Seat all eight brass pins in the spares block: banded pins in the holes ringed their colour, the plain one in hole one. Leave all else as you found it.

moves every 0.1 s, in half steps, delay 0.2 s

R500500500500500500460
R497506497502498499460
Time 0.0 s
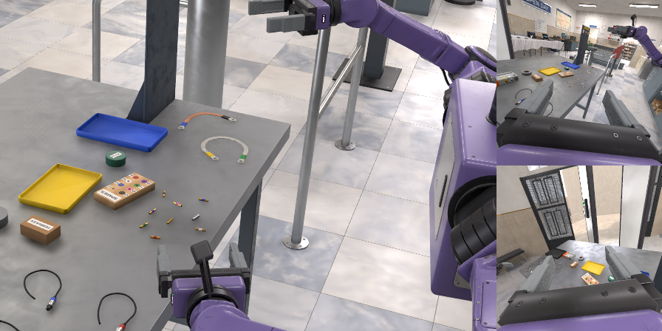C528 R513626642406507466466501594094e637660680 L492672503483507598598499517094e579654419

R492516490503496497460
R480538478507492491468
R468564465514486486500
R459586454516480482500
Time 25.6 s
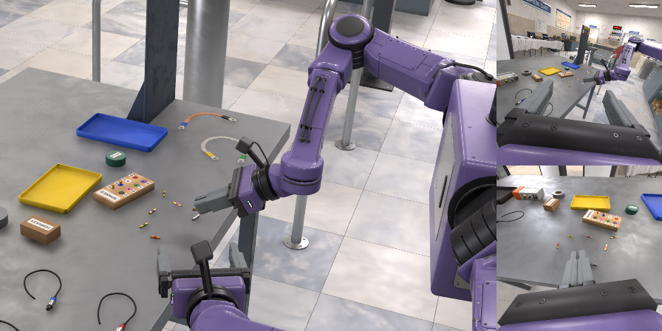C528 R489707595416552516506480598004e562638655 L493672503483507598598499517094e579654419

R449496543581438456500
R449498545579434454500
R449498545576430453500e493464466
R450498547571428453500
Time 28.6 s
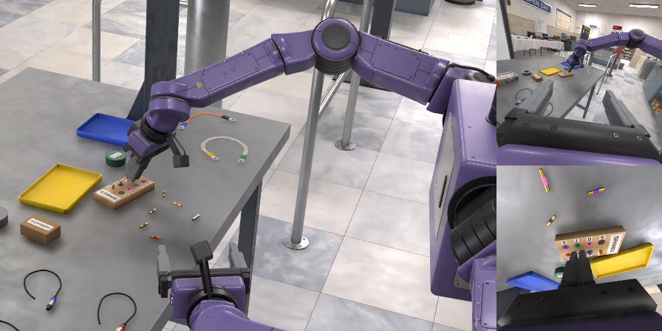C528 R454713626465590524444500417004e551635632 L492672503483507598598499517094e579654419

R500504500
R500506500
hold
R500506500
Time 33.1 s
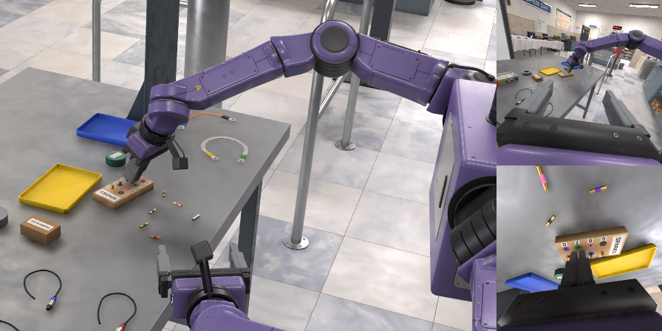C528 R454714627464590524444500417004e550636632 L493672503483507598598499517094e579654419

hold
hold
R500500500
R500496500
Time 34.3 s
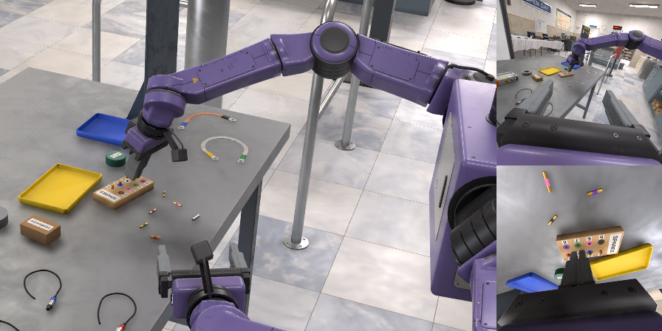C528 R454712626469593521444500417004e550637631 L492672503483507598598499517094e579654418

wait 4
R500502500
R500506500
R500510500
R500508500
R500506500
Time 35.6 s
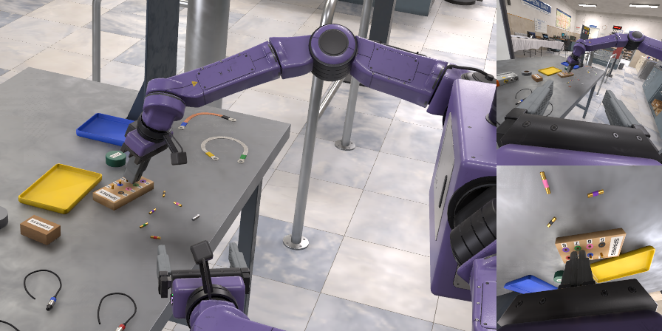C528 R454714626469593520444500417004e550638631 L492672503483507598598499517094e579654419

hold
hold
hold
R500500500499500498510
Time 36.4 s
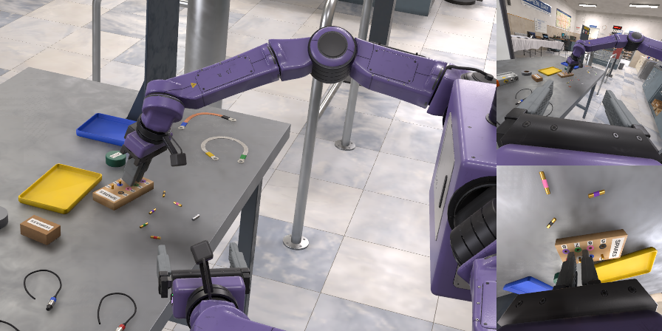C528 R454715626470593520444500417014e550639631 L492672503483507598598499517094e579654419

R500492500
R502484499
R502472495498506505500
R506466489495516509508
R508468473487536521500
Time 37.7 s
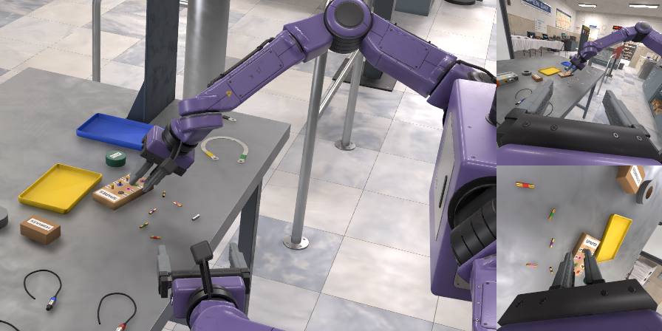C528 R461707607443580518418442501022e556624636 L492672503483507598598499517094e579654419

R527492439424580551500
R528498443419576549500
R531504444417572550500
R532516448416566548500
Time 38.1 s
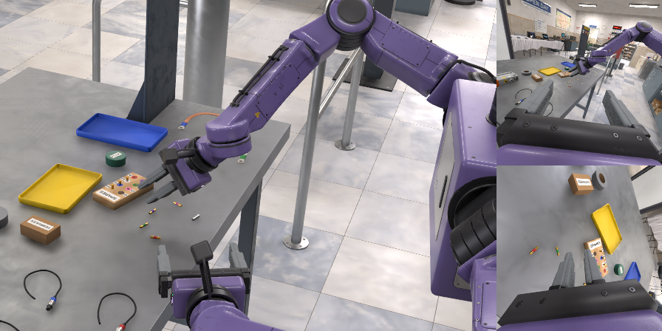C528 R466706595428568516456438565022e556625638 L492672503483507598598499517094e579654419

R532524452417560545500
R528528458425548538500
R525526466438538532500
R517520478455526523500
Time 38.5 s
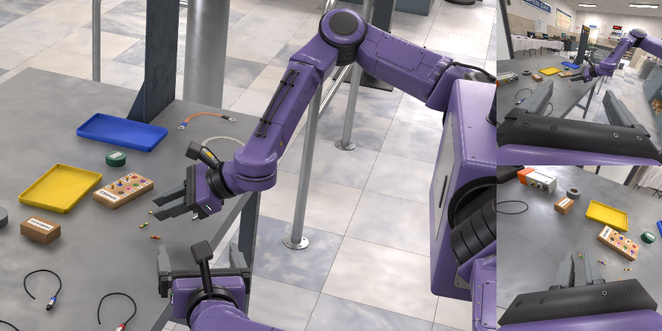C528 R471709587418555514498471596022e554633640 L492672503483507598598499517094e579654419

R512514486471516514500
hold
hold
hold
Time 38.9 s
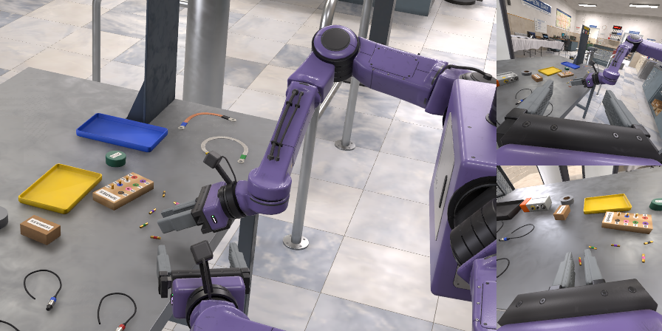C528 R474712583413547514515499599022e553642640 L492672503483507598598499517094e579654419

R500502500500500500500
hold
R500500500
hold
hold
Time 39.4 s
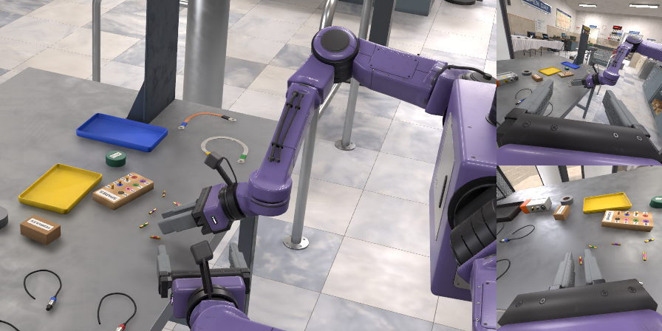C528 R474712583413547514515500599022e553642640 L492672503483507598598499517094e579654419

R496506500
R490514502500498500500
R486522502500496500500
R486524502
R489520500
R496518500
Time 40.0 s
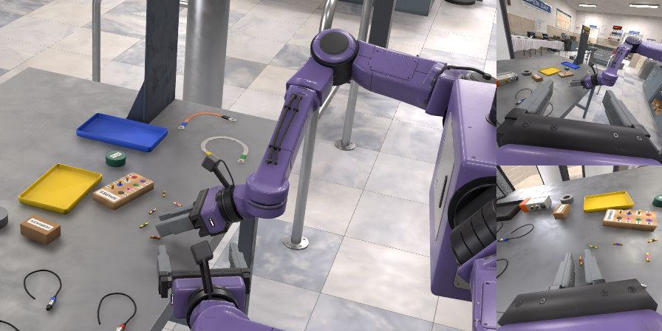C528 R473714583413547513514500599022e552644640 L492672503483507598598499517094e579654419

R500512500
R500508500
hold
hold
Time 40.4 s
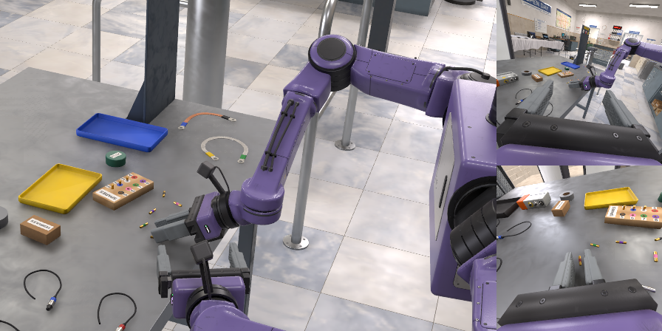C528 R472718583413547512514500599022e552647639 L492672503483507598598499517094e579654419

hold
R500500500500500500478
hold
hold
hold
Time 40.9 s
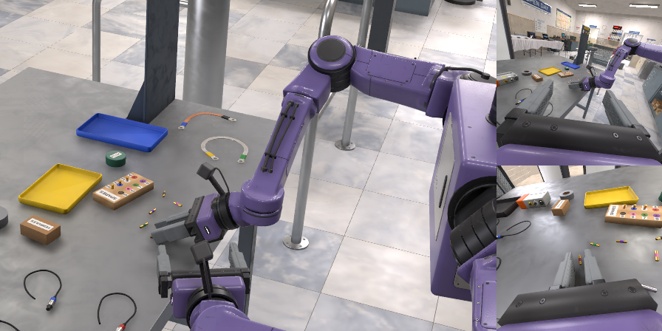C528 R471718583413547512514500599004e552647639 L492672503483507598598499517094e579654419

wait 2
R501486502
R501470502504498498500
R498446510517490493500
R493432520531482487500
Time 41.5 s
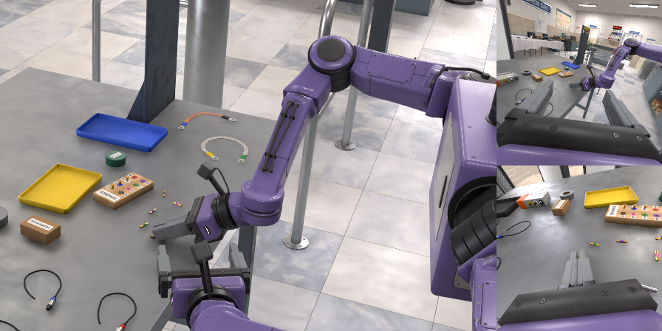C528 R471718583413547512514500599004e552646639 L492672503483507598598499517094e579654419

R487438538553470476500
R484456550571460468500
R481476558582450462500
R480490560585444458500
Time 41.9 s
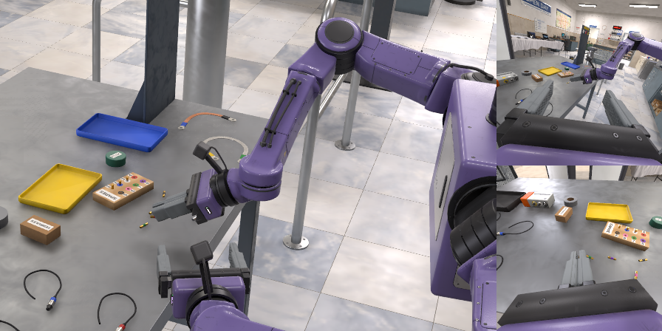C528 R470706588416553513499475597004e555633642 L493672503483507598598499517094e579654419

R480498562581440456500
R481500564579436456500
R482498566577432455500
R482500566574428454500
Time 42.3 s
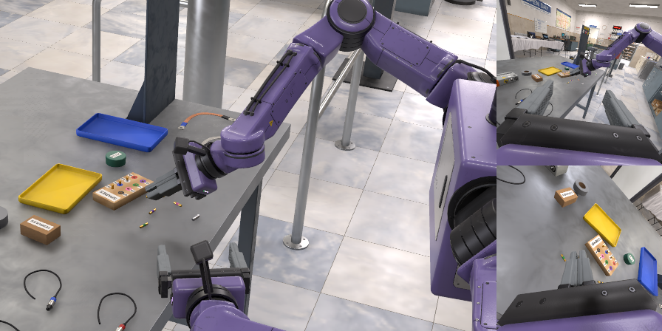C528 R466704599427566516456436564004e558622639 L492672503483507598598499517094e579654419

R482500566569426452500
R483502563566424451500
R484506565563420452500
R484512567560418451500
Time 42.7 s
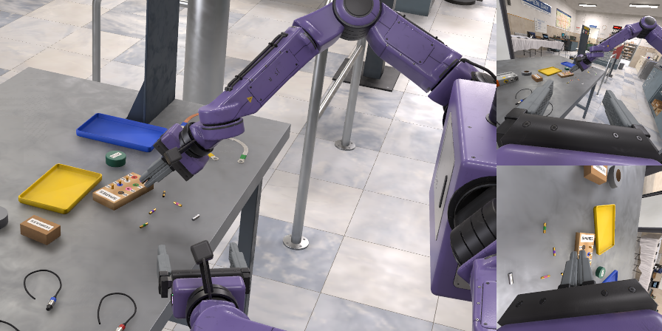C528 R463704610438576518424436511004e558618636 L493672503483507598598499517094e579654419

R484516565554418452500
R484520561548422454500
R487520551538432461500
R491516541528444469500
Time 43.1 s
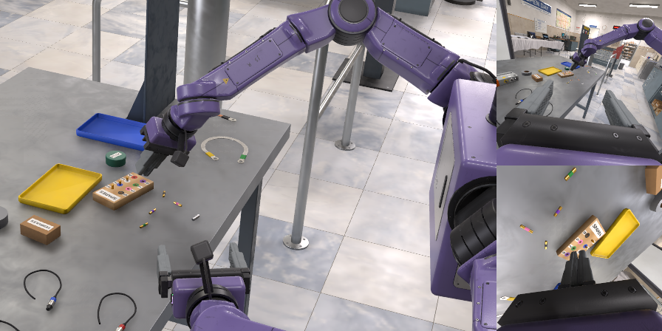C528 R460706622453586522419468450004e556622636 L492672503483507598598499517094e579654418

R494510526519462479500
R496506517512476486500
hold
hold
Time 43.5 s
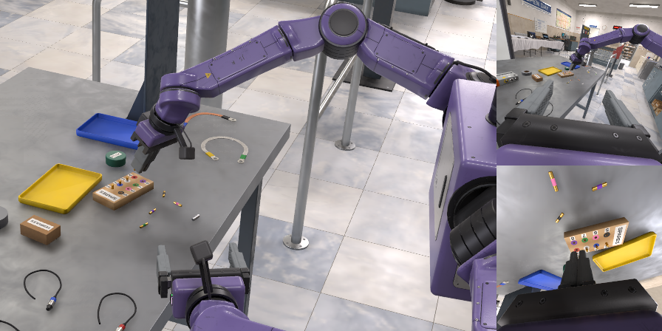C528 R457709630464590524442498419004e553629635 L492672503483507598598499517094e579654418

hold
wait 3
R501506502
R501512502
R501518502
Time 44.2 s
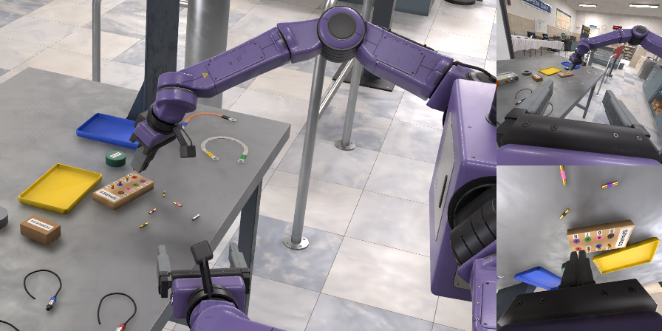C528 R457710631465591524444500417004e553630635 L492672503483507598598499517094e579654419

R501518502
R500516500
R500512500
R500508500
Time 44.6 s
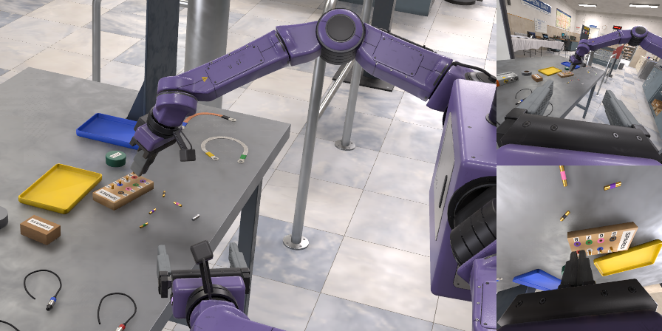C528 R457713631465591524444500417004e553632635 L492672503483507598598499517094e579654419

R502506499
R502504499
R500504500
R500504500
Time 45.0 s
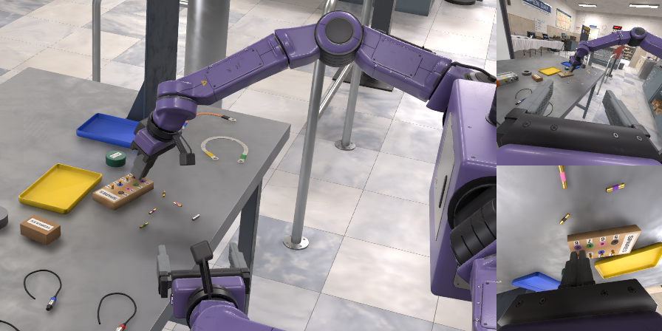C528 R457714631465591524444500417004e552632635 L492672503483507598598499517094e579654419

R500506500
hold
hold
hold
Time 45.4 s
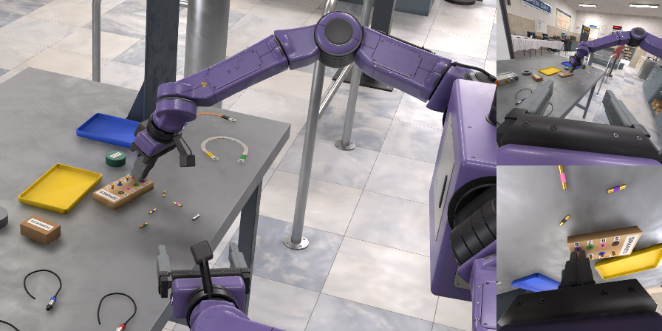C528 R457715631465591524444500417004e552633635 L492672503483507598598499517094e579654419

R500500500500500500510
hold
hold
hold
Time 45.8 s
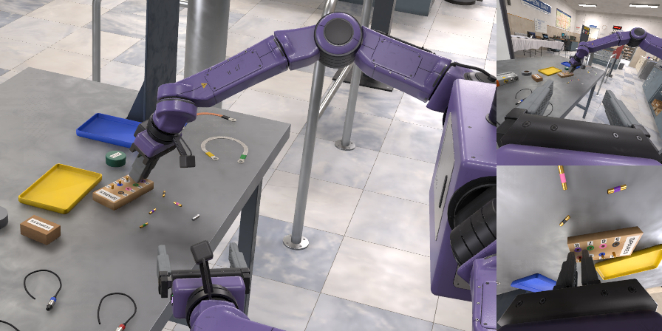C528 R457715631465591524444500417014e552633635 L492672503483507598598499517094e579654419

R500498500
R500492500
R502484499
R502472499499506503500
R503466497497518503508
R503468492493540509500
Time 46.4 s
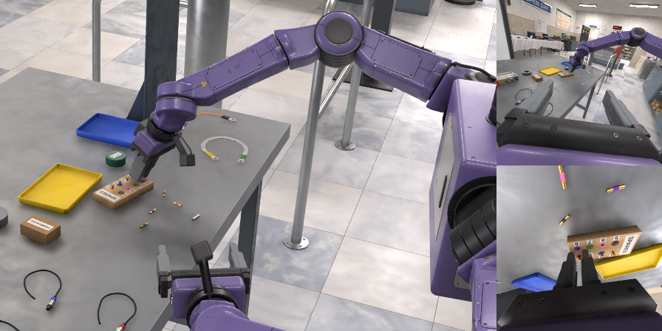C528 R457714631465591524444500417014e553631635 L492672503483507598598499517094e579654419

R505478487491564515500
R506488482488586524500
R506496482486600530500
R506498482487606538500
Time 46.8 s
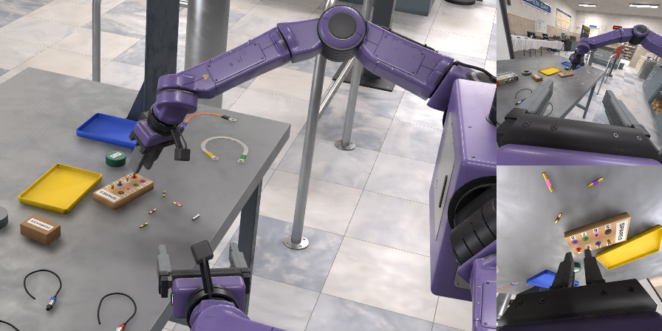C528 R458708629466589530423492437022e552628631 L493672503483507598598499517094e579654419

R505500485487608542500
R505500487489606546500
R506498489490604550500
R507496491492602555500e491510447
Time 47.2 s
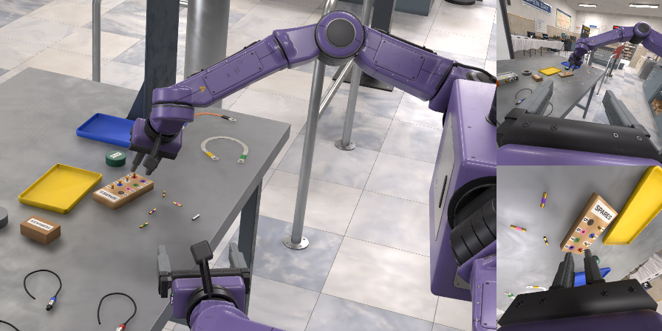C528 R459708626471585544405467500022e550630622 L492672503483507598598499517094e579654419

R508494492494600559500
R511492495496598562500
R514492496495596567500
R516492498497592571500
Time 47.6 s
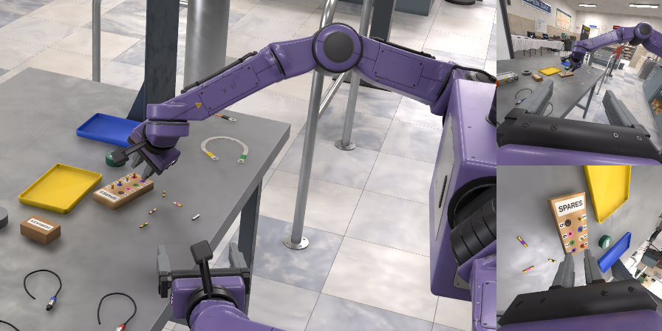C528 R460707625476578558441441555022e548632613 L492672503483507598598499517094e579654419

R516492498500590574500
R518492497502588577500
R522494495503584581500
R526500494504580583500
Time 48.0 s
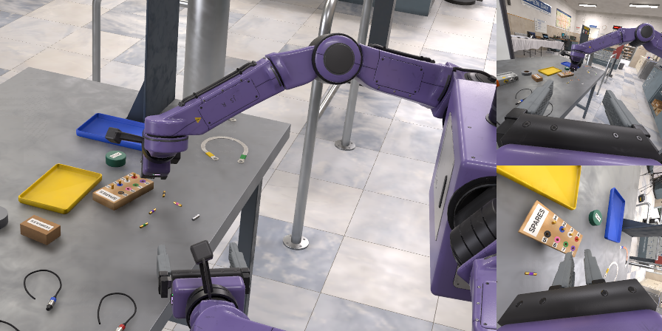C528 R463706624480570568502430572022e548633608 L492672503483507598598499517094e579654418

R527508493505576585500
R529520492506572586500e498530484
R527526493507564584500e494538492
R525530492506552573500
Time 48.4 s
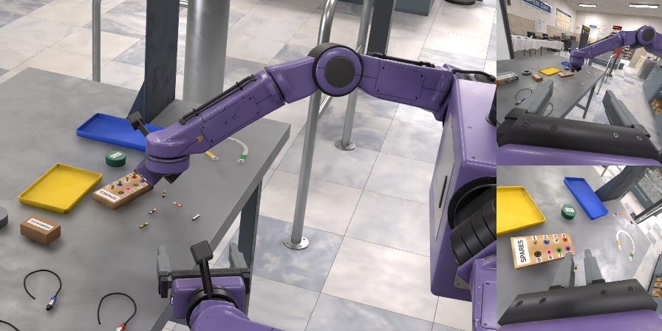C528 R468706623485558580575454547022e547637602 L492672503483507598598499517094e579654419

R519524494507540558500
R513516495505526539500e498528494
R509510496504516524500
hold
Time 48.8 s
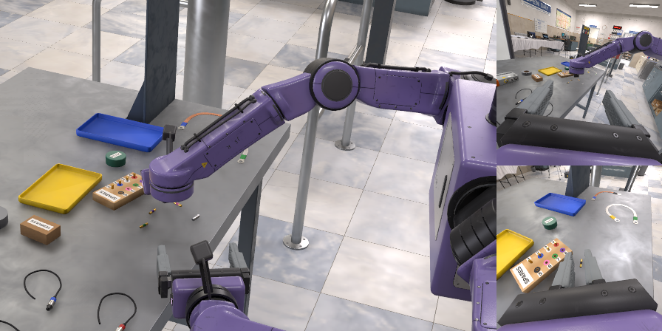C528 R472711622488549586597490520022e547643601 L492672503483507598598499517094e579654419

hold
hold
hold
hold
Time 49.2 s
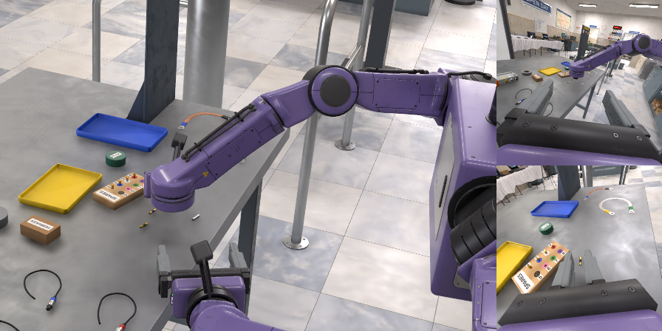C528 R473712621489546588599500513022e546645601 L492672503483507598598499517094e579654419

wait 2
R498508505
R498514510498500501500
R496522517
R496524517
R496522512
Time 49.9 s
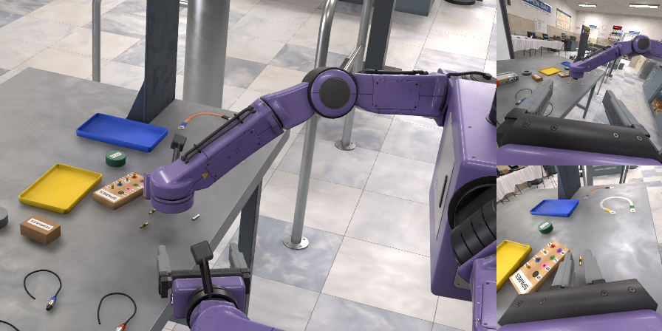C528 R472714622489547588599500513022e546647601 L492672503483507598598499517094e579654419

R500518504
R500512500
R500508500
hold
